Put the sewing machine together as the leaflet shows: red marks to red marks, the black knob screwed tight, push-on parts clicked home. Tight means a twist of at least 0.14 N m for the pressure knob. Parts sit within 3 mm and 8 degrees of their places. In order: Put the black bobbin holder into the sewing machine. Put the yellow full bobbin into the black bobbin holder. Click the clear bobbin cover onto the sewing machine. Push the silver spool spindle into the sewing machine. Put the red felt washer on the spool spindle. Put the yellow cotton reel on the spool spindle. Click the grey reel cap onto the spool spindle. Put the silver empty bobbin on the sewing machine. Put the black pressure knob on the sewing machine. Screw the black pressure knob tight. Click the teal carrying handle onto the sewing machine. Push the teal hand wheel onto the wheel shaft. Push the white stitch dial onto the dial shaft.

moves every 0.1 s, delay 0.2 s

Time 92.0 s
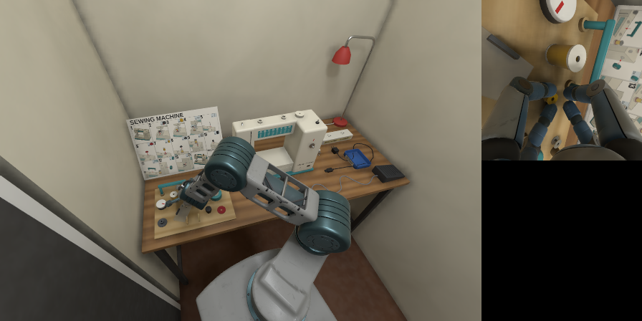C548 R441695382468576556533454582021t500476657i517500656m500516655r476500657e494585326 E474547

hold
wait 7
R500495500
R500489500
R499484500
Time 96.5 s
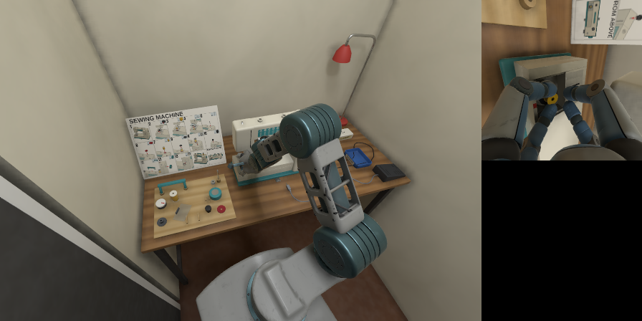C548 R507678410483577562553454571021t500476657i517500655m500516655r476500657e535568334 E474547

hold
Rt500502500r504500499
Rt500501500r501500500
Rt500499500i501500500m500501500r499500500
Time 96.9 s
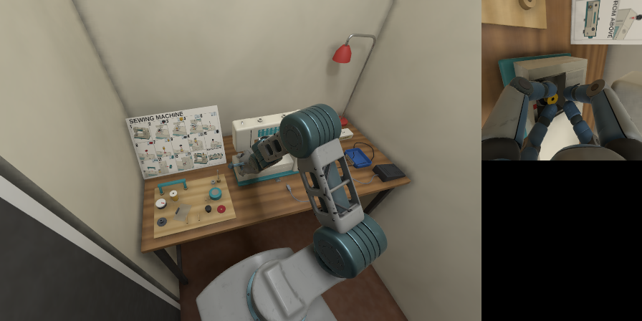C548 R507678411483576562554454571021t500476657i517500655m500516655r476500657e535568334 E474547

Rt500497499i504500500m500504500r497500499
Rt500497499r497500499
Rt500497500r497500500
hold
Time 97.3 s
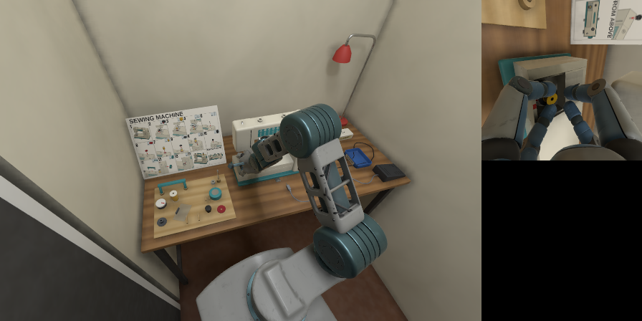C548 R507678411483576562554454571025t500474657i519500655m500518655r474500657e536568334 E474547

Rr497500501
Rt500497501
Rr497500501
Rr497500501
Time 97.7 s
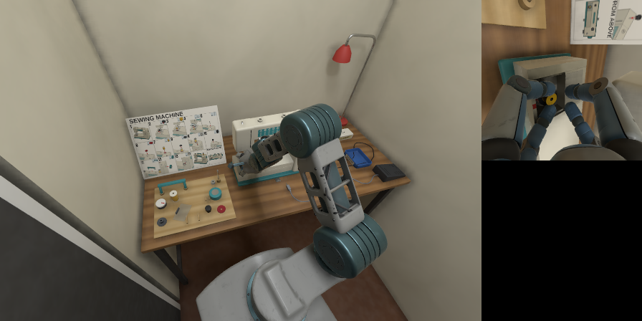C548 R507678411483576562554454571028t500473656i520500656m500520655r473500657e536568334 E474547

Rt500497501r496500501
Rt500502501i501500502m500501502r502500501
Rt500503501r503500501
R500502500t500504501m500501502r504500501
Rt500502500r502500500
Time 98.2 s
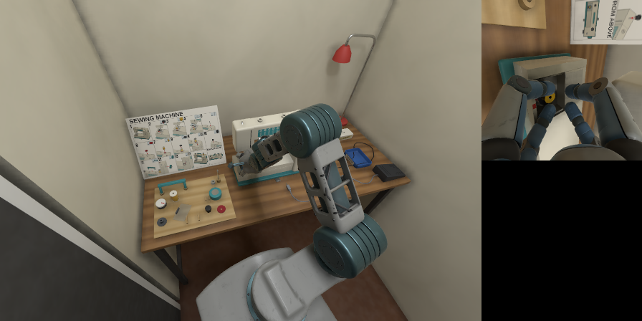C547 R507678411483576562554455571027t500474657i521500657m500521657r474500657e536568334 E474547

R500501500t500503498i495500498m500495498r505500498
Rt500503499
hold
Rt500501500
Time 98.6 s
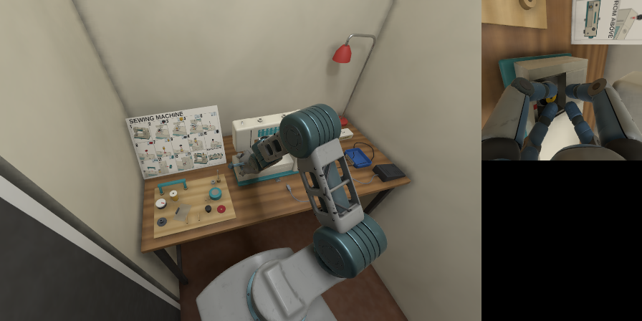C548 R507679410483576562554455571022t500478656i519500657m500519657r478500657e535568335 E474547

hold
hold
Rr501500500
hold
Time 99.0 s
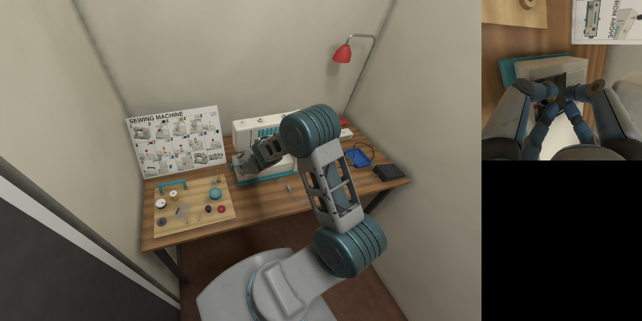C548 R507679410483576562554454571018t500479656i517500656m500516655r480500656e535568335 E474547

Rt500498501i504500502m500504502r497500502
R500501501t500501500i499500500m500500501r501500500
Rm500499500
Rt500500501i503500501m500503501r499500501
R500501501
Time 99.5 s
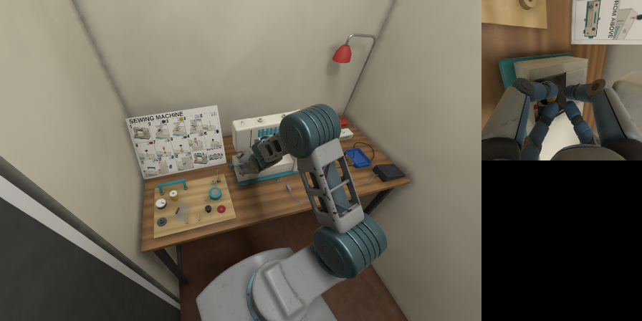C547 R507679411483576562554454571019t500479657i518500656m500518657r480500657e535569335 E474547

hold
R500502501t500499501r498500501
Rt500498501
Rr498500501
hold
R500502501
R501501500t500497500i501500500m500502500r497500501
R504496497r496500501
R509490492t500497500i501500500
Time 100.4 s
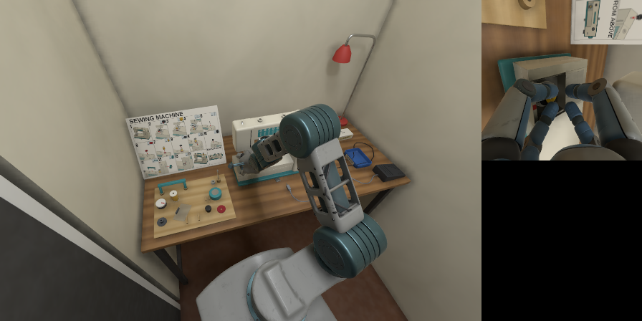C547 R507679411483576562554454571023t500479658i521500657m500521657r479500657e535569335 E474547

R515487487t500499500r499500500
R519489485t500501500r501500499
R513494490
hold
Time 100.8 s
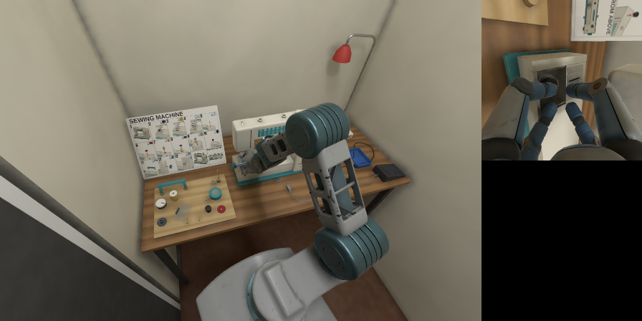C547 R511675408483576562554454571028t500476658i522500657m500522657r476500658e539565331 E474547

hold
hold
R494504491494499497500t500494500i507500500m500506500r494500500
R485508482487497495500t500491500i509500500m500509500r491500500
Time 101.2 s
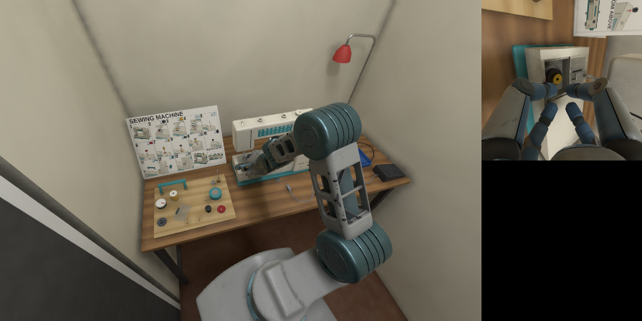C548 R514674405483576562554454571026t500477658i522500657m500523657r477500657e541564328 E474547

R470509476482495494500i508500500
R458506474480495494500
R448500477480495494500
R442494482482496494500
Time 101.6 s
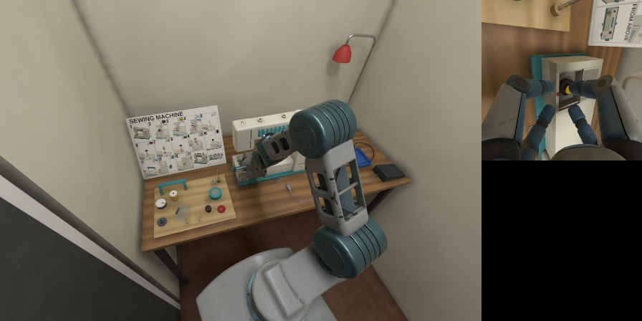C547 R508677399485586549548463579041t500469658i530500657m500530657r470500657e538562329 E474547

R439489486485497495500e468506512
R438486488487498496500
R439483489489500497500
R440483490491501497500
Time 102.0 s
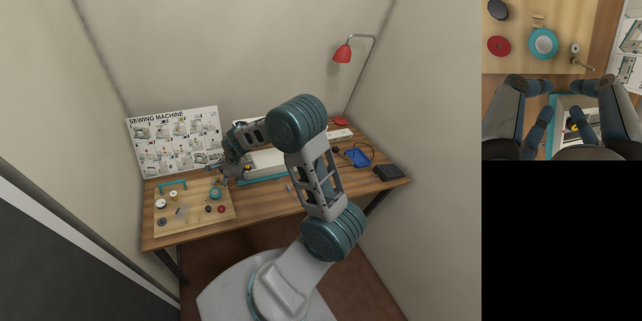C548 R485675390490596525541481589044t500468658i531500657m500531657r468500657e525563333 E474547

R440484489492502498500
R440487487493503498500
R440496486494503497500
R441507485494503497500e455523509
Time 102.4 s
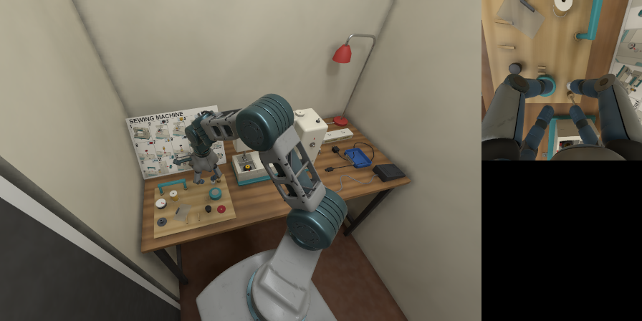C547 R456667384495599509542494590044t500468658i531500657m500531657r468500657e505566339 E474547

R447521485496504498500e455527508
R457530487497504499500
R468530490498503500500
R480524493499502500500
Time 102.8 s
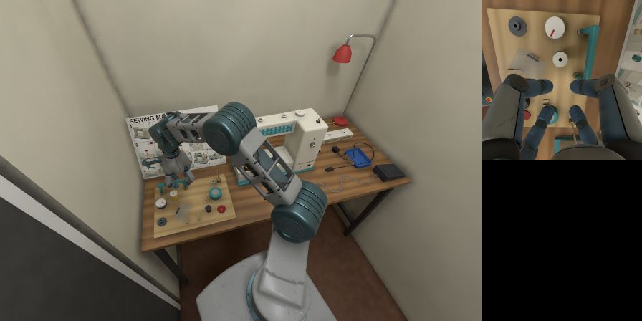C548 R435670378499600502546498589044t500468658i531500657m500531657r468500657e491574342 E474547

R491513497
hold
R500500500
hold
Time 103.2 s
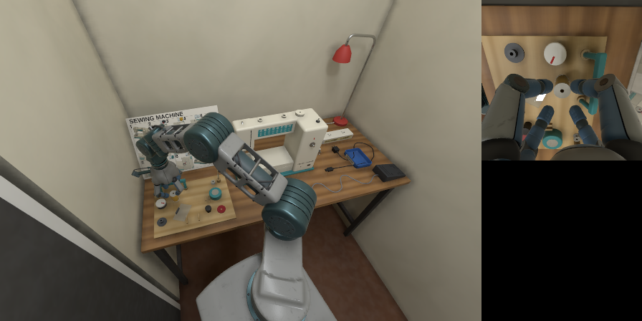C548 R425680375501600500549500587044t500468658i531500657m500531657r468500657e480581344 E474547

R500501500
R501508500
R501516500
R501518499
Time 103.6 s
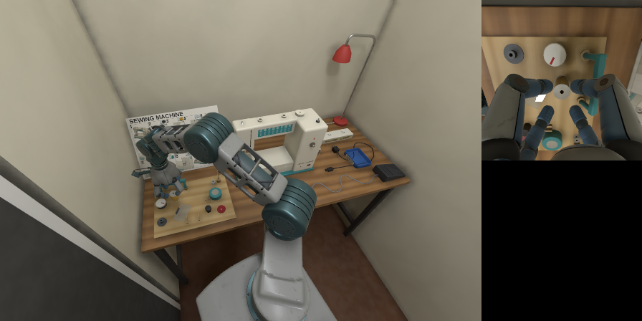C548 R425681375500600500549500587044t500468658i531500657m500531657r468500657e480581343 E474547

R501515499
R501512500
R500512500
hold
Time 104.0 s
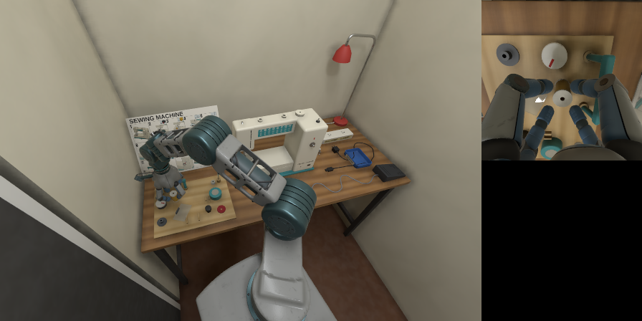C548 R426687375500600500549500587044t500468658i531500657m500531657r468500657e479584344 E474547

R500502500
hold
Rt500505500i495500500m500495500r504500500
hold
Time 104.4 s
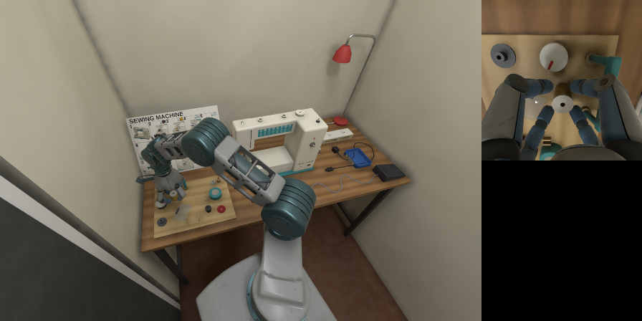C547 R426690375500600500549500587044t500468658i531500657m500531657r468500657e478585345 E474547

Rt500505500i495500500m500495500r504500500
Rt500505500i495500500m500495500r504500500
Rt500505500i495500500m500495500r504500500
Rt500505500i495500500m500495500r504500500
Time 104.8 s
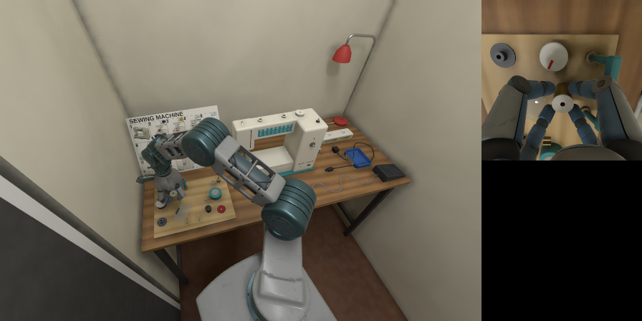C548 R426690375500600500549500587035t500473658i527500657m500527657r472500657e478585345 E474547

Rt500501500i499500500m500499500r504500500
Rr504500500
Rt500504498i495500498m500495498r502500499
Rt500508497i489500496m500489496r507500497
Rt500509496i487500494m500487494r509500495
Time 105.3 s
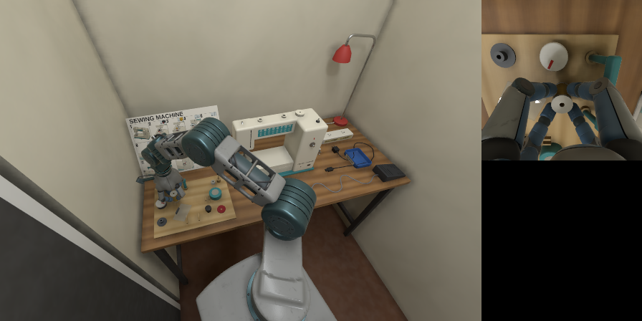C548 R426690375500600500549500587028t500477658i524500658m500524658r477500658e478585345 E474547

Ri488500495r510500496
Rm500488495r509500496
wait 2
R505498501
R512496503
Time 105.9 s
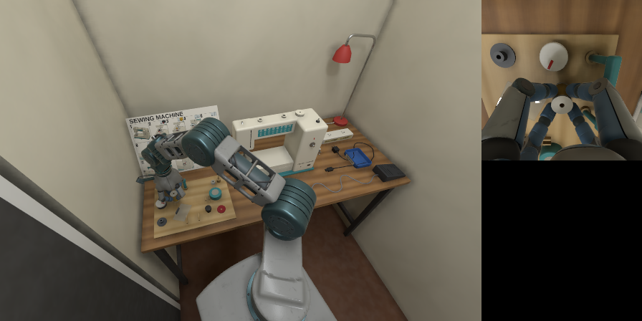C548 R426690375500600500549500587026t500478657i522500657m500523658r477500657e478585345 E474547

R518497505
R520499506
R516502504
R510503503t500506498i492500496m500491496r507500497
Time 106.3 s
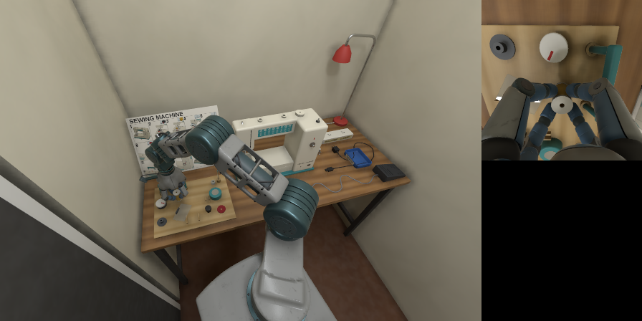C547 R430689376500600501549500587026t500478657i522500657m500523658r477500657e481583345 E474547

Rt500502499i497500499m500497499r502500499
Rt500499500i501500500m500501500r499500500
Rt500497500i503500500m500503500r497500500
Rt500495500i505500500m500505500r495500500
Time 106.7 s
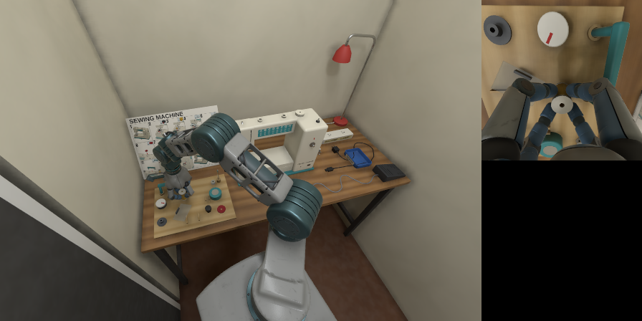C548 R435690377500600500549500587027t500477658i523500658m500524658r476500657e484583346 E474547

Rt500491500i508500500m500508500r492500500
Rt500494500i506500500m500506500r495500501
Rm500503500
Rr499500500
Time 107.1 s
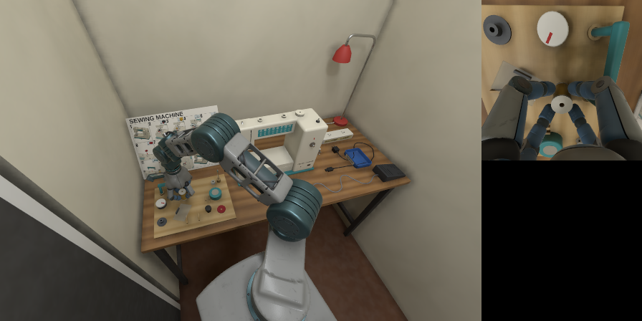C548 R435690377500600500549500587038t500472658i528500658m500529658r472500657e484583346 E474547

hold
hold
R500490500
R500480499500501499500t500505500i494500500m500494500r505500500e507494495
R499480492500506497500e502492492
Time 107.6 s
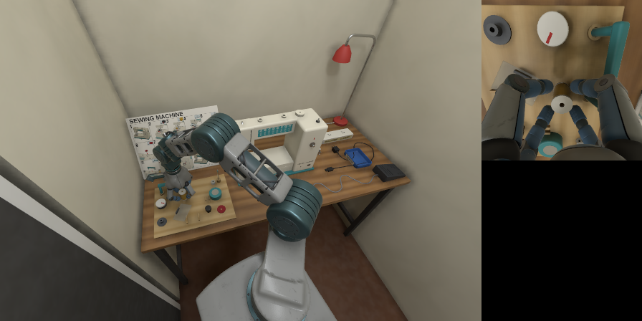C548 R435690377500600500549500587044t500469658i532500658m500532658r469500657e484583346 E474547

R497487484499513494500t500505500m500494500r505500500e491494492
R493496473498523490500t500505500i495500500m500495500r505500500e482498490
R493501467498530487500t500502499i497500499m500497499r502500499e476504490
R493502469499527488500t500505498i492500497m500491496r507500497e475507492
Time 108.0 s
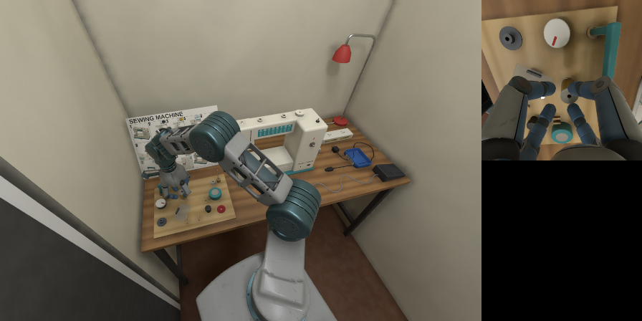C548 R434683373506600499560497580033t500474658i526500658m500526658r474500657e484580343 E474547

R495502476499521490500t500502499i497500499m500497499r502500499
R498501487500512494500t500504499i494500498m500493498r506500498
R499500496500504498500t500506497i491500496m500491496r510500496
Rt500507497i490500495m500490495r511500496
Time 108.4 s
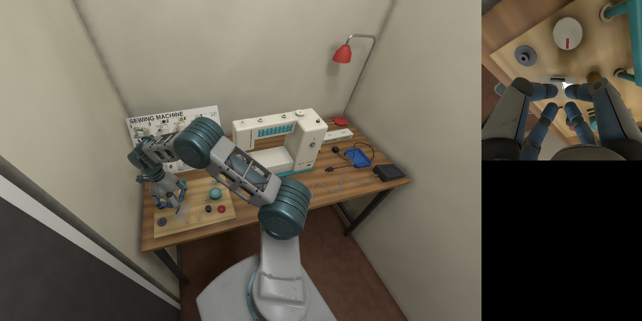C548 R432684361520598493583487553022t500479656i520500656m500520656r478500656e475582340 E474547

R500500500t500496502i506500503m500507503r495500503
R500502499
R498510498500500498500
R495519497500500497500
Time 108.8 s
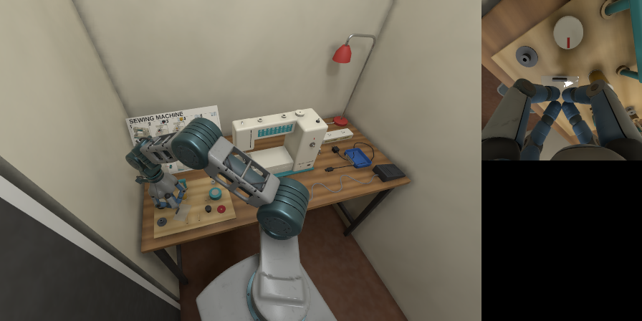C548 R432684360521598493584486552016t500481656i517500655m500516655r483500655e474582339 E474547

R495523497500500497500
R498520498501500498500
R501516499
R501513499
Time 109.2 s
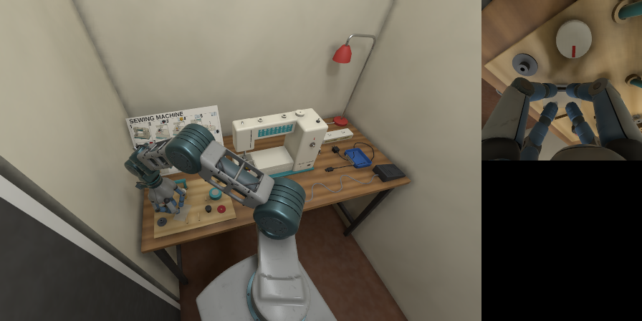C548 R430691359525597493584483552026t500477657i522500658m500522658r478500657e469586340 E474547

R501508499
hold
hold
hold
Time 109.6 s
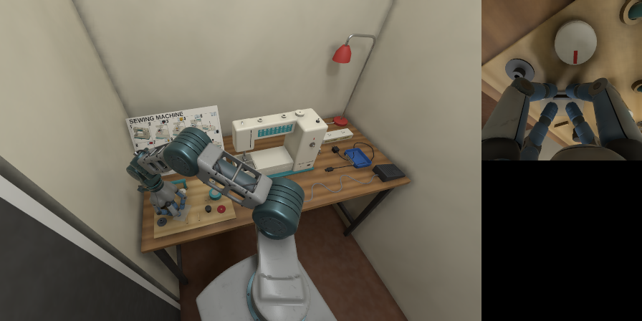C547 R430695359524597494584482552026t500478657i522500657m500522658r477500657e467589340 E474547

Rt500500501
Rt500504501i496500501m500495500r505500500
hold
Rt500505500i495500500m500494500r505500500
Rt500505500i495500500m500494500r505500500
Rt500505500i495500500m500495500r505500500
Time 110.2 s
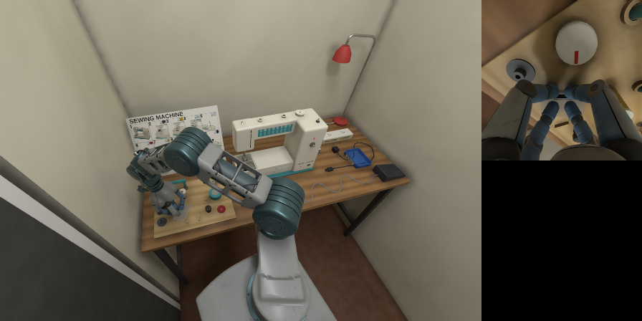C547 R430695359524597494584483552018t500482658i518500658m500519658r481500657e467589340 E474547

Rt500500499i500500499m500494500r505500500
Ri500500499m500493499r505500500
Rt500500499m500492499r503500500
Rm500492499r500500499
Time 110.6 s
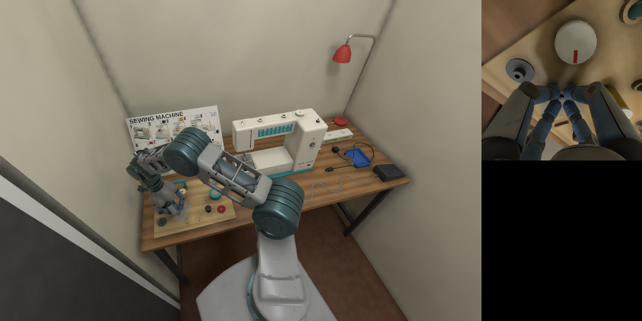C547 R430695359525597494584482552014t500483658i517500658m500516659r486500658e467589340 E474547

Rm500491498r499500499
Rt500502499i497500499m500494497r504500499
Rt500505497i492500496m500489493r509500496
Rt500509496i487500494m500484491r514500494
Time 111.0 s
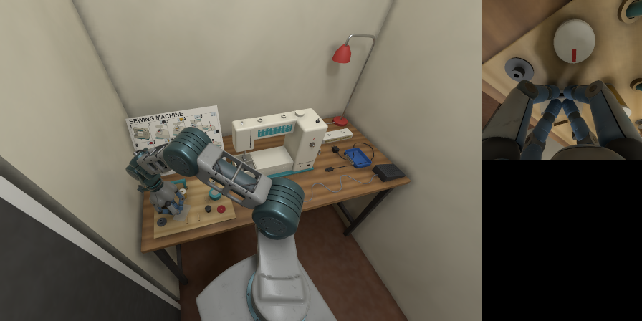C547 R430695359525597494584481552013t500482658i517500658m500514660r488500657e467589340 E474547

Rt500509496i486500493m500484492r514500493
Ri486500493
hold
hold
R500497499
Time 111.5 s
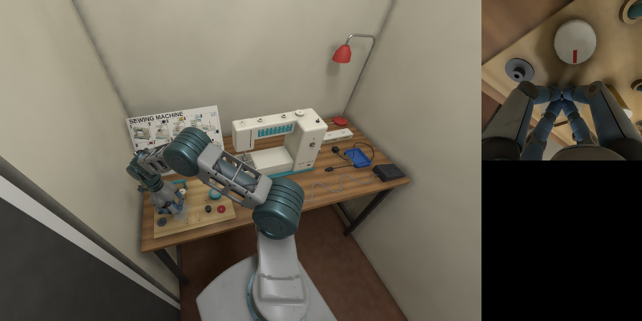C547 R430695359525597494584482552008t500485656i515500657m500512658r490500657e467589340 E474547

R500491499
R500486499t500506497m500486492r514500492
R500484500t500502499i489500495m500487493r510500494
R500490500t500499501i493500497m500491495r506500497
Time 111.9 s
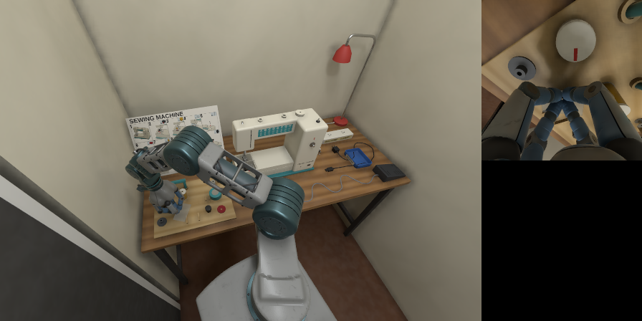C548 R431692359525597494583482552004t500488655i514500657m500511658r491500657e468587339 E474547

R500496500
Rt500500499i494500497
Rt500501499
R501498501t500502499i495500497m500490495r507500496
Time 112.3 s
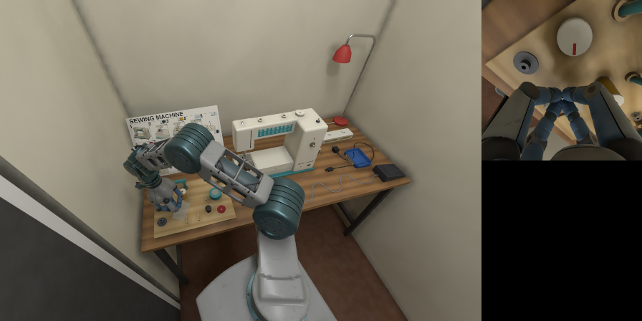C548 R431689359525597493583482552005t500487656i512500656m500511658r491500657e469585339 E474547

R507487503501500504500t500503499i494500497m500489494r508500496
R515475505504499510500t500500502i499500502m500494500r503500501e537473494
R527470508507493517500t500501502e559464488
R535474510510486522500t500502501i498500501m500494499r504500500
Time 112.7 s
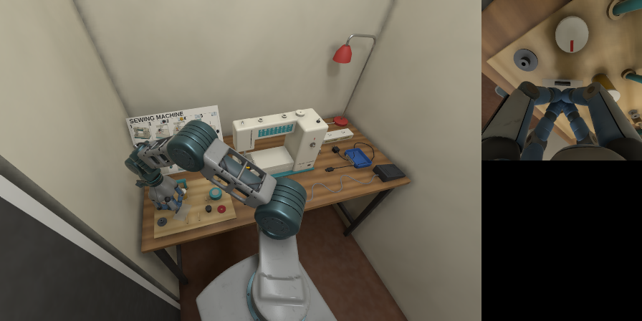C548 R433686360521598495584485552005t500487656i511500655m500511658r491500657e472583339 E474547

R536480511512480522500t500505500i495500500
R524488507509484514500t500506500i494500500
R508496502504493505500t500506499i494500499
Rt500505497i494500497m500491495r507500496
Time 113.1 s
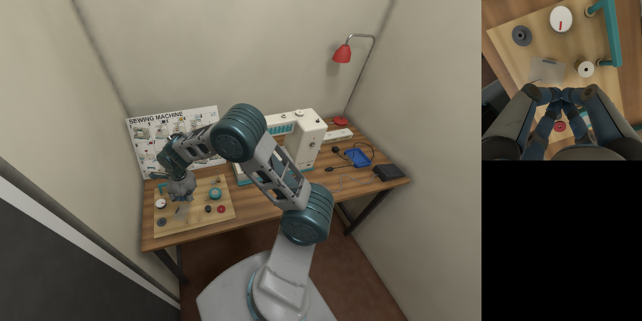C547 R445676364491599511573499568005t500488659i511500659m500512661r490500659e498568332 E474547

Rt500506496i492500495m500489494r510500495
Rt500506497
R498501499499501499500m500490495r508500496
R489505498497505494500t500501498i497500497m500496496r502500497
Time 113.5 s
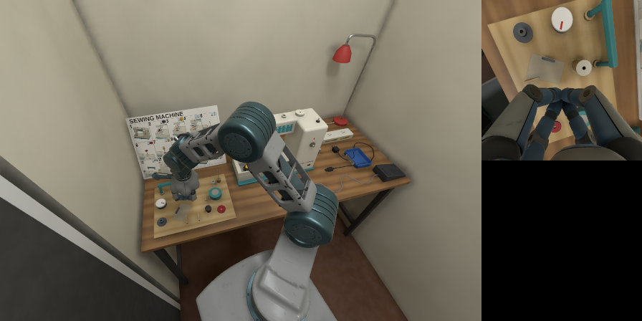C547 R445675364489599512571499570004t500489658i510500659m500511660r491500659e502566331 E474547

R479509496494510489500t500494499i505500499m500504497r494500498
R469514494492514484500t500490499i510500499m500509498r489500499
R466516493491517481500t500492500m500509499r490500500
R470514493492515483500m500506500r493500500
